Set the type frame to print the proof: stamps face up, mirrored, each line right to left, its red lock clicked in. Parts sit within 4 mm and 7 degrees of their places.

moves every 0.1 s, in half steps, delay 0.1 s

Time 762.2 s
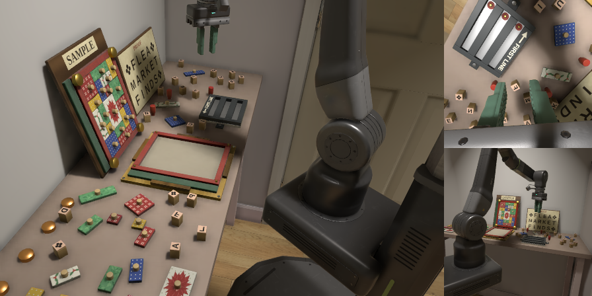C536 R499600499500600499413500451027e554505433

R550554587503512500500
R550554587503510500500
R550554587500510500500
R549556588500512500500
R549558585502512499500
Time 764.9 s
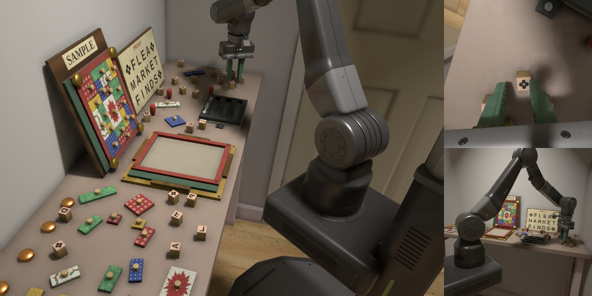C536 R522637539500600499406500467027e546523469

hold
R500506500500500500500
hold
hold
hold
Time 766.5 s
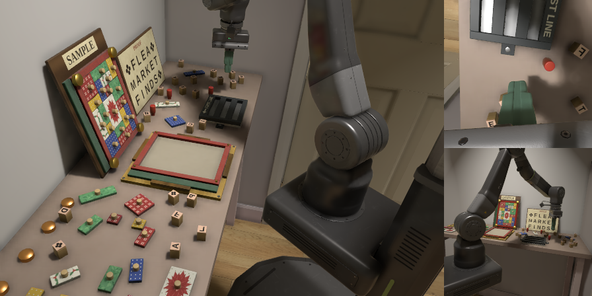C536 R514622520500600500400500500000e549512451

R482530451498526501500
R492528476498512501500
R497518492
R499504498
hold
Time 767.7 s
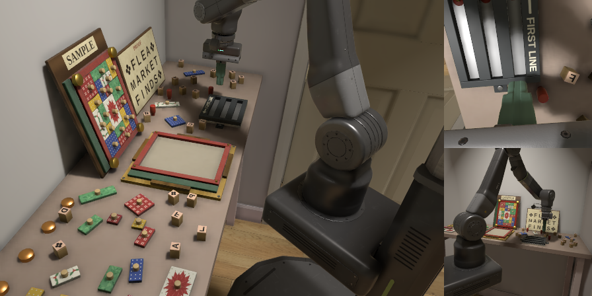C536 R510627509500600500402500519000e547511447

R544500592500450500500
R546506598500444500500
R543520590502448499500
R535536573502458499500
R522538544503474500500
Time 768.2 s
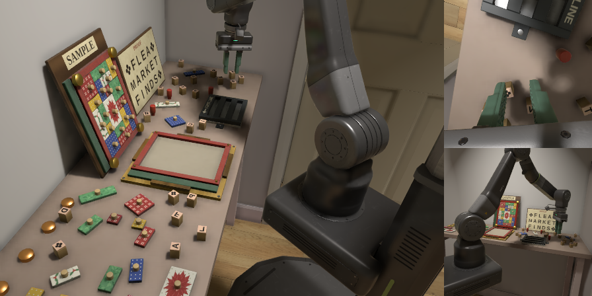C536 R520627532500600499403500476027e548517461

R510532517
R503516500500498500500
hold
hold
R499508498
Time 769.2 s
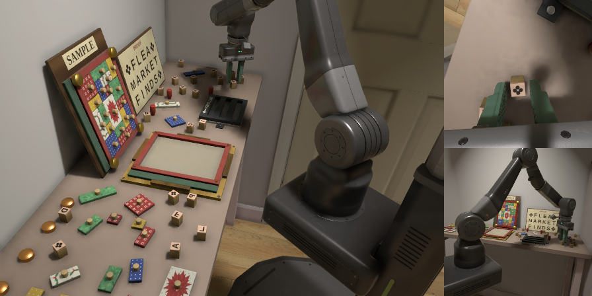C536 R522639538500600500406500465027e546523469

hold
hold
hold
R499496498
R499486498
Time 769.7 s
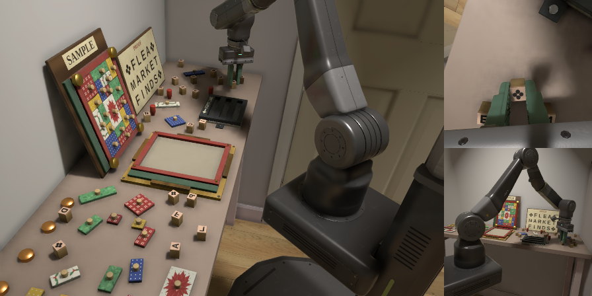C536 R522641538500600499406500465016e545524470

R499470496
R496444488500504500500
R491424477500512500500
R479430451500526500500
R469450426500538500500
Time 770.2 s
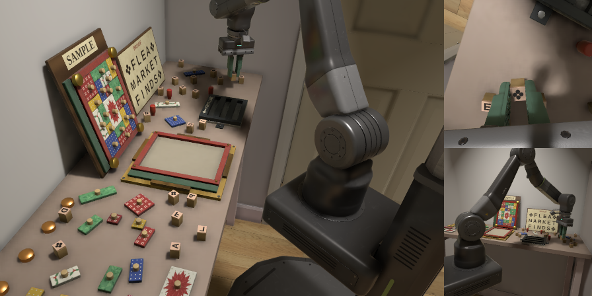C536 R521630536500600500405500468016e548519464

R460474410500544500500
R458494407500546500500
R460514413500544500500
R468526425500540500500
R479532451498526501500
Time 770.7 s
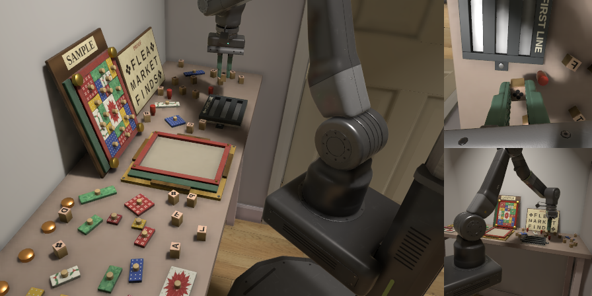C536 R511625514500600500400500507016e548511449

R491528477498512501500
R498516494
hold
hold
R502500499
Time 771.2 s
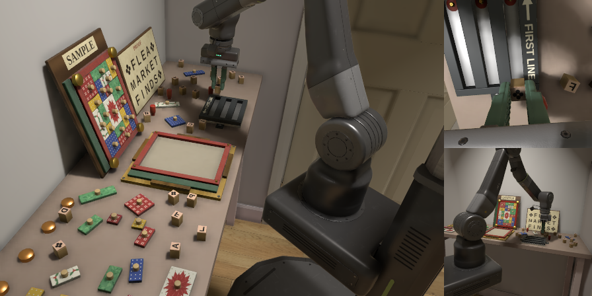C536 R508631507500600500402500519016e545512448

hold
R502504499
R503510498
R503516498
R502520499
R502520499
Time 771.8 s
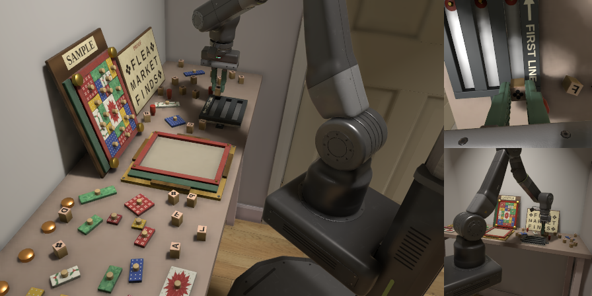C536 R508633507500600500402500519016e544513449

R503520500
R503516500
R501514502
R501510502
R502504503
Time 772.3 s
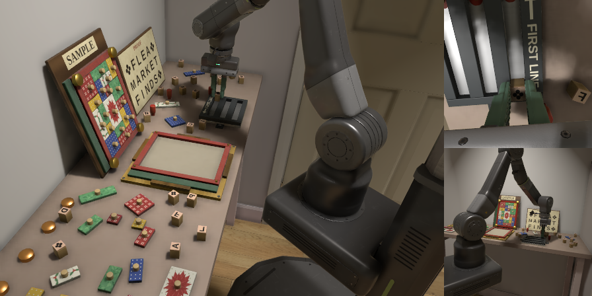C536 R508638508500600500402500519016e542515451

hold
hold
hold
R502498499500500500511
hold
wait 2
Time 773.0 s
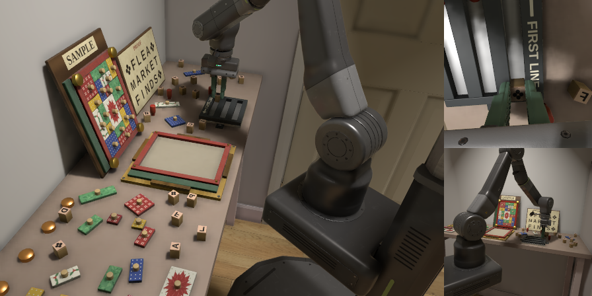C536 R509639508500600500402500519017e542515452

hold
hold
R502492499
R502478499
R496460501500492500500
R488442504500476500500
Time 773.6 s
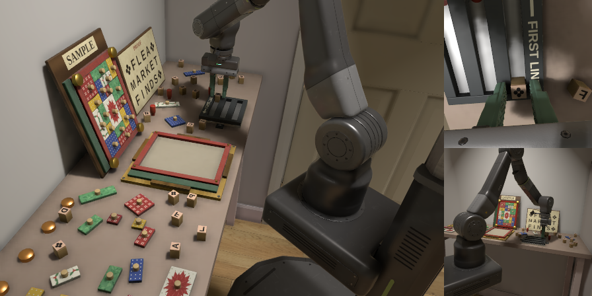C536 R509637508500600500402500519027e543514451

R479442508500458500500
R469460512500442500500
R465480513500434500500
R463492514500432500500
R463498514501432502500
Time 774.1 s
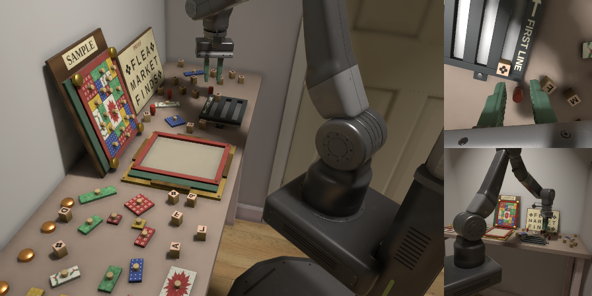C536 R502626511500600500402500478027e544513448

R464506516501430502500
R468516513500434500500
R471528511500440500500
R479534508500456500500
R488532504500476500500
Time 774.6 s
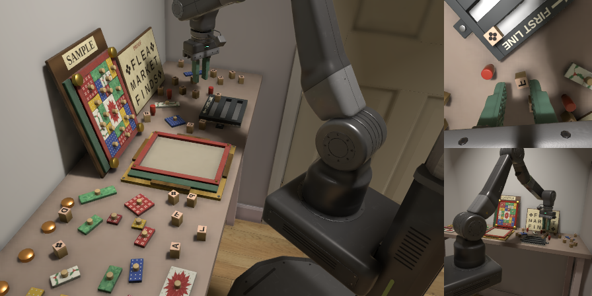C536 R493629515500600500433500426027e537518453

R496524501501490502500
hold
hold
hold
hold
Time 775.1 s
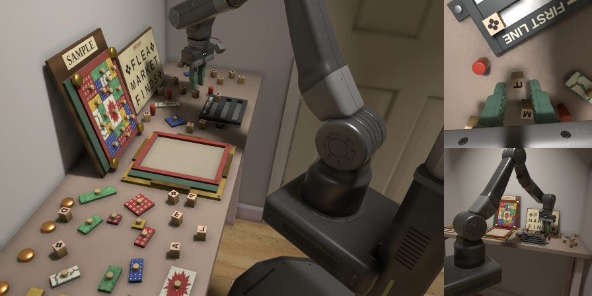C536 R491634516500600500442500418027e534520455

hold
R503500500
hold
hold
R500498500
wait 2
R500506497
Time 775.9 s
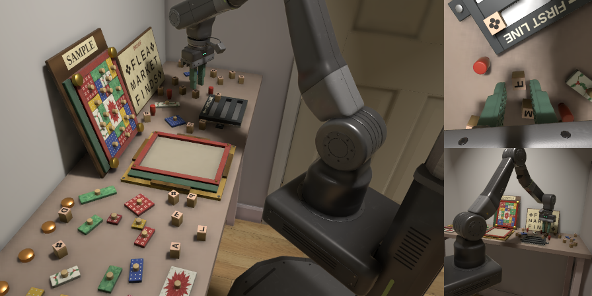C536 R491634516500600500442500419027e534520455

R500516497
R500522500
R500524500
R502520499
R502514499500500500473
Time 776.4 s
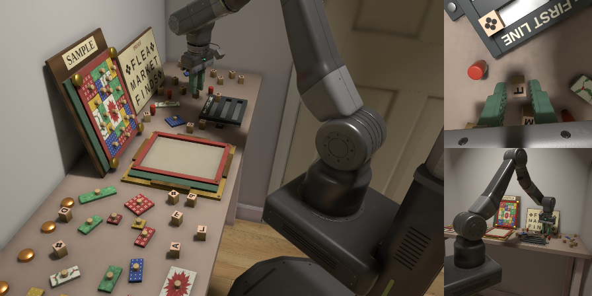C536 R491640516500600500442500419027e532522457

hold
hold
hold
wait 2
R500496497
R500486497
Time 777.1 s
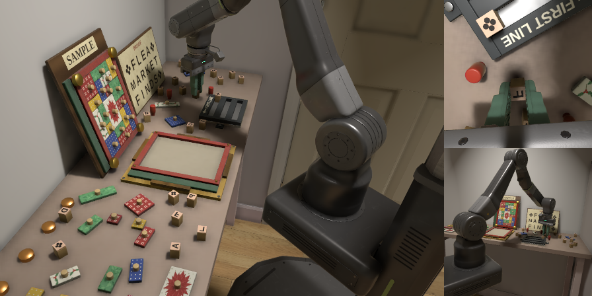C536 R491641516500600500442500419016e531523457

R502470499500502500500
R506444495500510500500
R513426491500522500500
R521434485500538500500
R525456480500550500500
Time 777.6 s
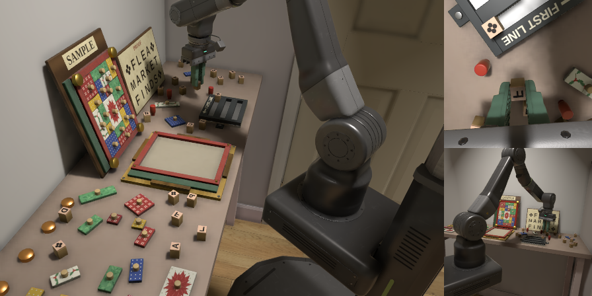C536 R492630515500600500436500423016e536518453

R528476477500554500500
R528486477500554500500
R529494479500554500500
R528498477499554498500
R530502476499556498500
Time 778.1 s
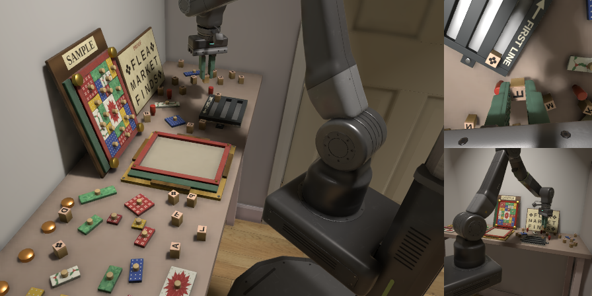C536 R499624510500600500407500463016e543512447

R528506477500556500500
R528514480500552500500
R526522481500548500500
R518528484500534500500
R510526490500518500500
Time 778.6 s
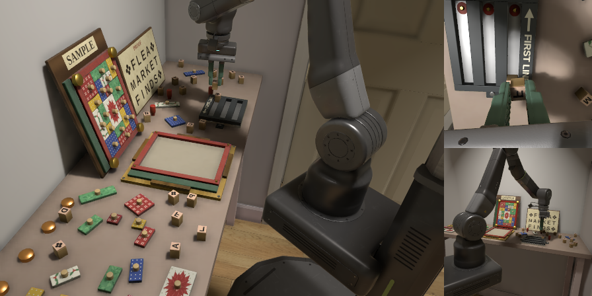C536 R506627504500600500401500511016e546510444

R505516496
R502506499
hold
hold
R502506499
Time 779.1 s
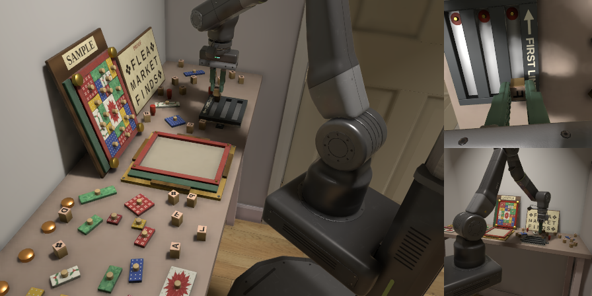C536 R507631503500600500402500519016e546511445

R503514500
R503520500
R502520499
R502520499
R502518499
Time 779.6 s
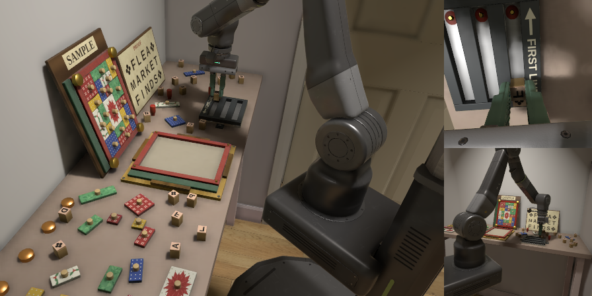C536 R508635503500600500402500519016e544512447

R503516500
R501512502
R501506502
R501502502
hold
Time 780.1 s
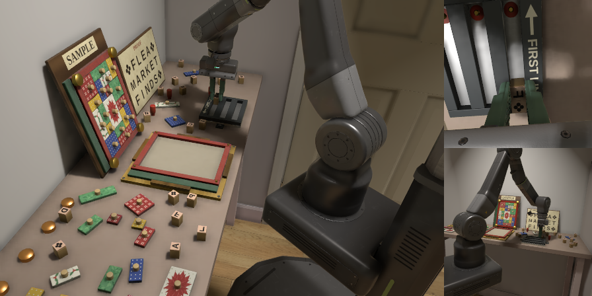C536 R508639504500600500402500519016e542514449

hold
R502498499
hold
R502498499501500502511
hold
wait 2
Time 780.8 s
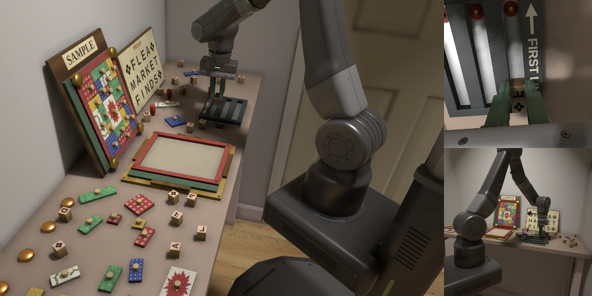C536 R508639504500600500402500519016e542514449

hold
hold
R502496499
R502486499
R502470496
R501448477500494500500
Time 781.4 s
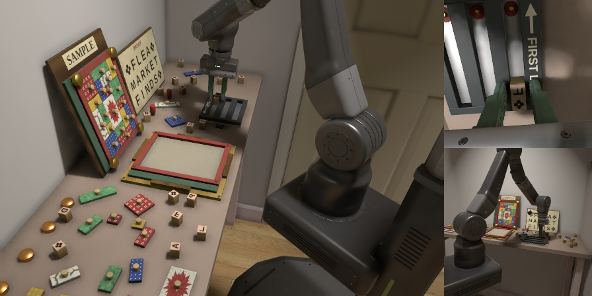C536 R508637504500600500402500519027e543513449

R498436452500484500500
R496448416500470500500
R495472390500460500500
R495488376500456500500
R495496373499456498500
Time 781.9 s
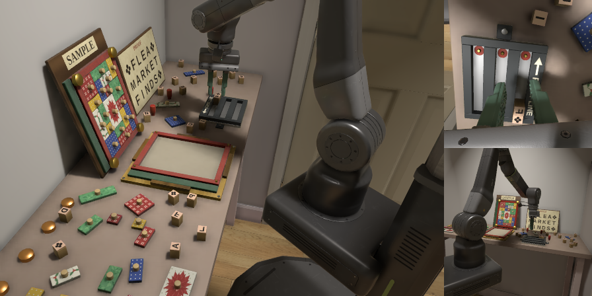C536 R507626485500600500400500495027e551506434

R495500373499456498500
R495500376498454501500
R496500375498454501500
R495500373498454501500
R495500373497454500500
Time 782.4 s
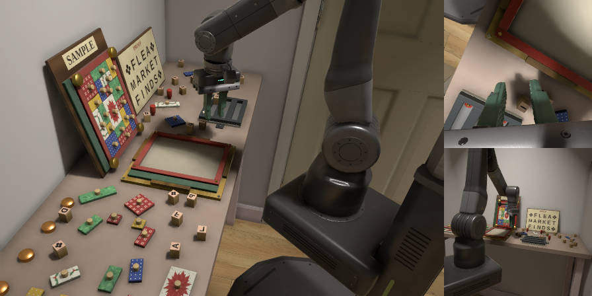C536 R506625451500600501411500455027e561501419

R493500374497456500500
R493500374498456501500
R493500374498454501500
R492498373498454501500
R492500373499454498500
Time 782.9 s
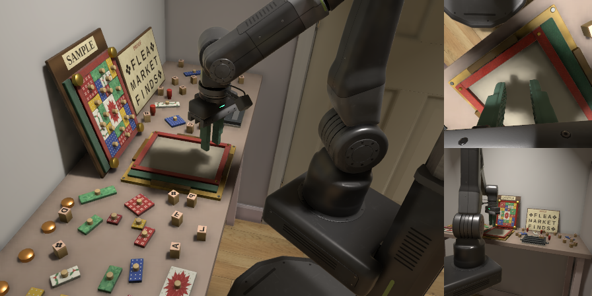C536 R504625417500600501437500422027e568500410

R493500374499454498500
R493500374497456500500
R493502374497456500500
R493508377497456500500
R492522390497460500500
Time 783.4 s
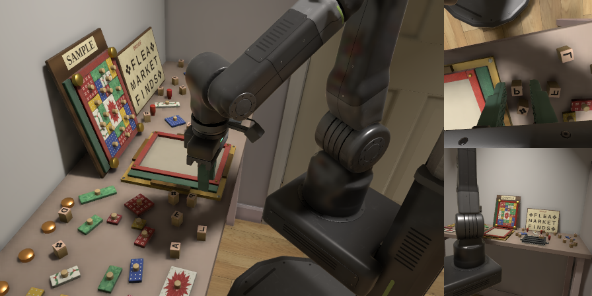C536 R503626384500600501474501403027e566501403

R494536413498468501500
R496540446498482501500
R498534477497492500500
R499518496
hold
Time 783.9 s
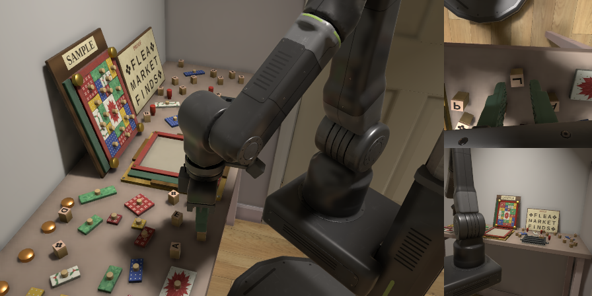C536 R502634368500600500494501400027e557504391

hold
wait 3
R500500503
hold
hold
R502500503
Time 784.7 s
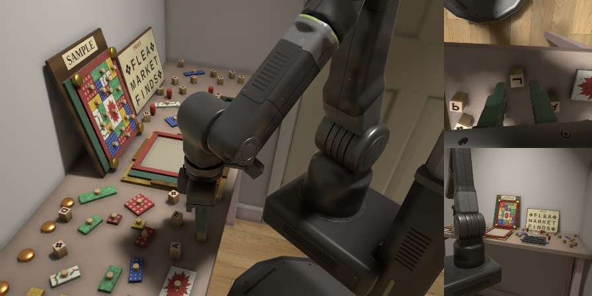C536 R502634368500600500494500400027e556504391

hold
R501500502
R501508502
R500516503
R500522503
R501524502
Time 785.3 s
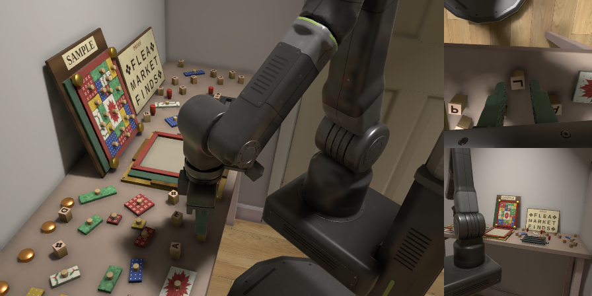C536 R502636368500600500494500400027e555505390

R501520502
R501514502500500500473
R501506502
hold
hold
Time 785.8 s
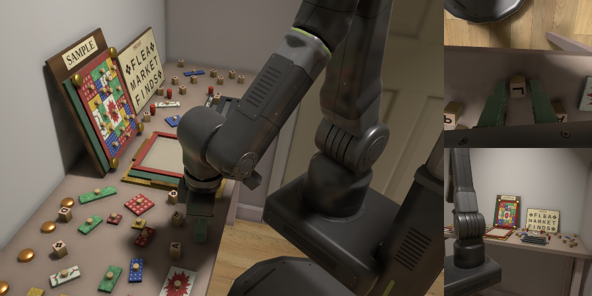C536 R502641368500600500494500400027e551506387

hold
hold
R501498502
R501486502
R501470504
R501442514500496500500
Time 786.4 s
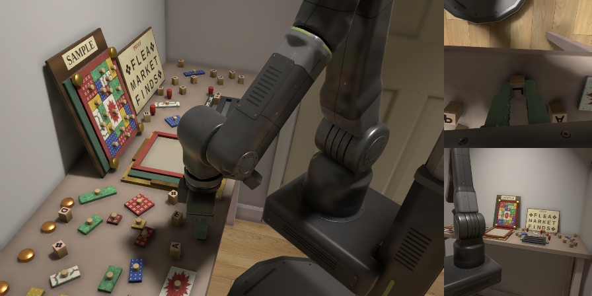C536 R502640368500600500494500400016e552506388

R502424530500490500500
R503432566500480500500
R504452598500470500500
R505476617500464500500
R507492623503462500500
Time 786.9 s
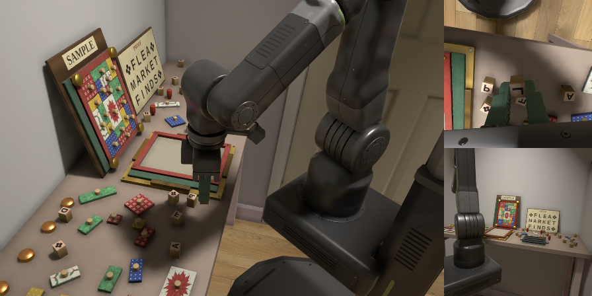C536 R502624381500600499508499400016e565501402

R505500624503462500500
R505500624501462502500
R507500626501462502500
R507502626503460500500
R505502624503460500500
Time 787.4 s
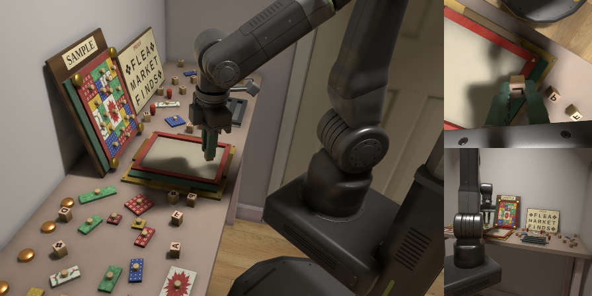C536 R504623414500600499542499409016e570500410

R505502624503462500500
R507502626502462499500
R507500626502460499500
R505500624503460500500
R505502624503460500500
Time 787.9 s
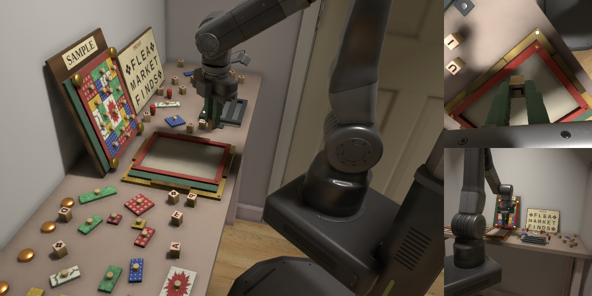C536 R505623446500600499571499430016e564501416

R505502624503462500500
R505502624503462500500
R507502626503460500500
R507506623502462499500
R505518610502466499500
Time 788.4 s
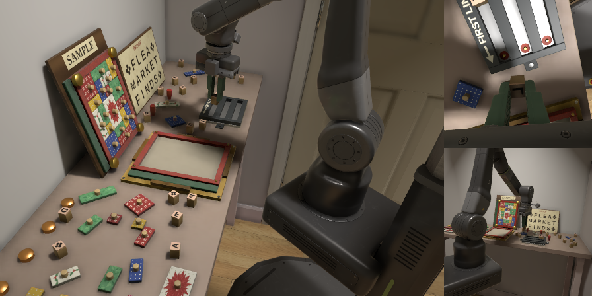C536 R506623479499600499592500460016e555504429

R504530591502470499500
R503534559503480500500
R503530528
R502516506
R502506499500500500500
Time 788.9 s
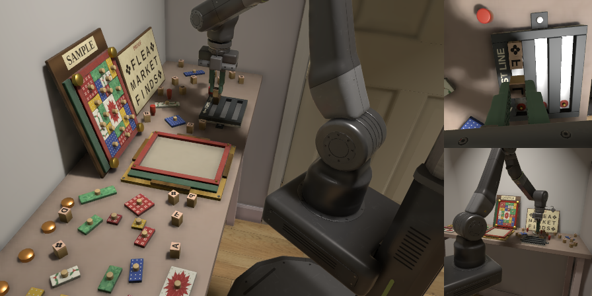C536 R507630499500600500598500480016e547510443

hold
hold
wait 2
R500498497
hold
hold
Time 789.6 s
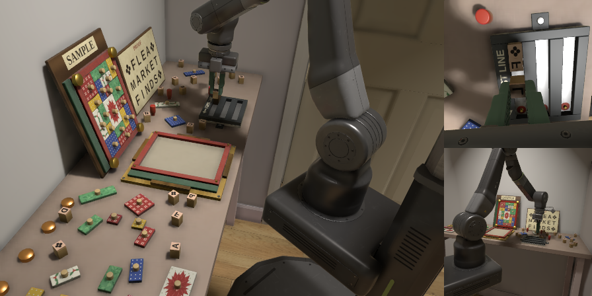C536 R507631499500600500598500480016e546510443

hold
R502506499
R502512499
R502518499
R502520499
R502522499
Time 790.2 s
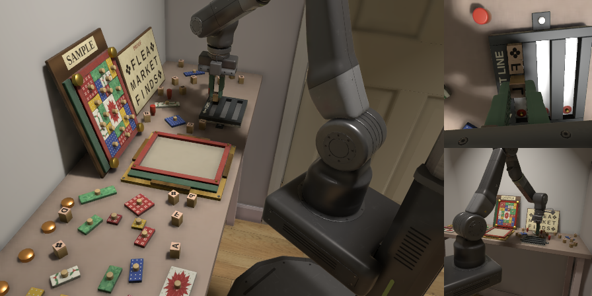C536 R507634499500600500598500480016e545511444

R502520499
R502516499
R503512500
R502506503
R502502503
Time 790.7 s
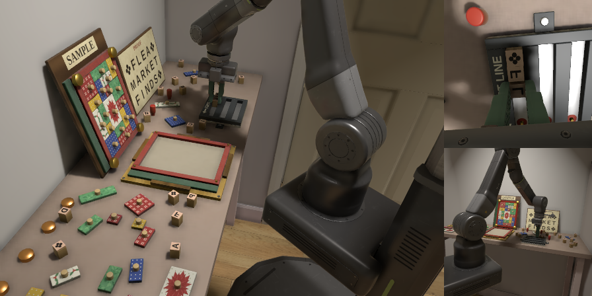C536 R507639499500600500598500481016e542513446

hold
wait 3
R502498499500500500511
hold
hold
hold
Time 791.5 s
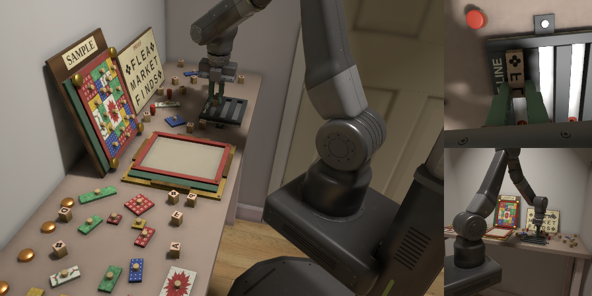C536 R507639500500600500598500481016e542513447

hold
hold
R502492499
R502478499
R506458508500506500500
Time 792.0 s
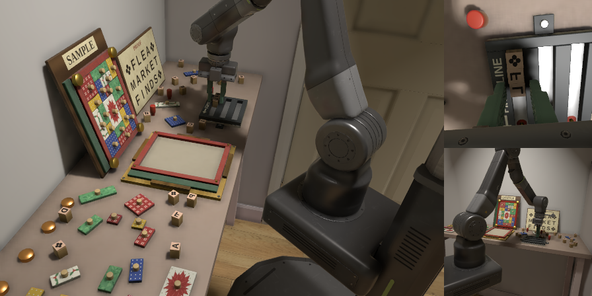C536 R507638500500600500598500480027e542513447

R513440525500518500500
R522442548500536500500
R533460570500550500500
R540480582500558500500
R542494586500562500500
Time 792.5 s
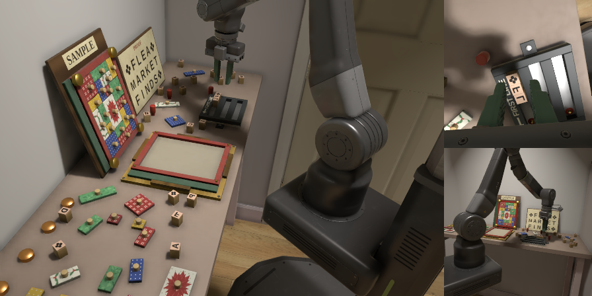C536 R512626512500600500588500453027e548510447

R539498585502562499500
R539500585502562499500
R541500584500562500500
R541504584500562500500
R537514579502558499500
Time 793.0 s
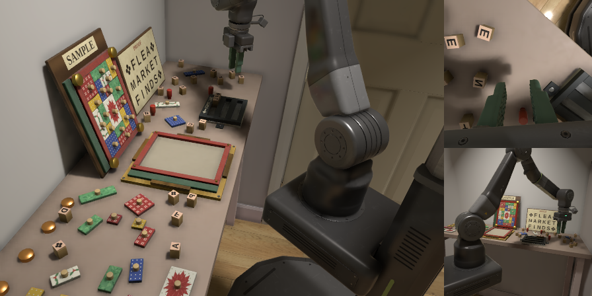C536 R523626536500600499547500412027e550516461

R534530572502552499500
R526536553500540500500
R513534528500522500500
R503524508
hold
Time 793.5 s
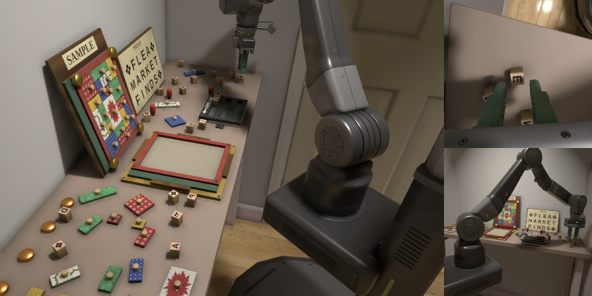C536 R529634550500600499513499401027e549525474

R502500499503500500500
R500498497
hold
hold
hold
R500506497
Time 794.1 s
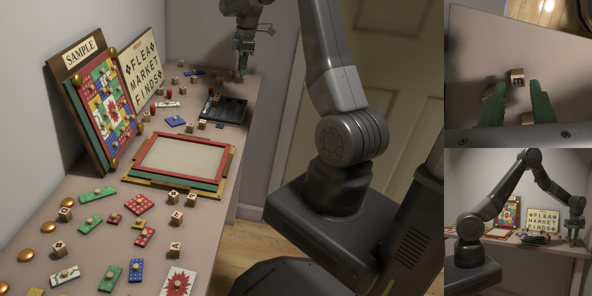C536 R529634550500600500513500401027e549525475

R500516497
R499522498
R499524498
R500520497
R500512497500500500473
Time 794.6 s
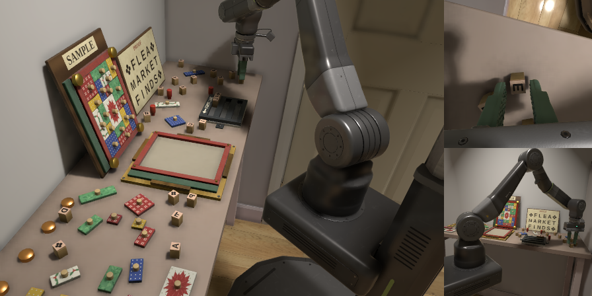C536 R529640550500600500513500401027e548527476

R502506499
hold
hold
hold
hold
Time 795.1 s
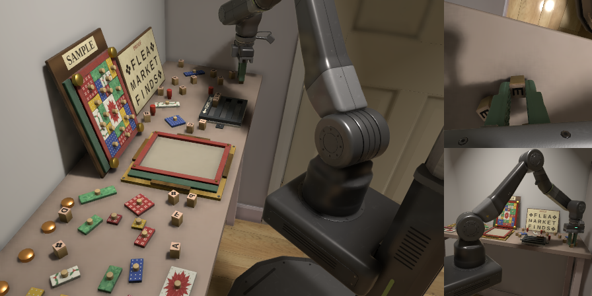C536 R529641550500600500513500401016e548528477

R500496497
R500484497
R499468496500498500500
R493442487500492500500
R487424472500484500500
R475430441500464500500
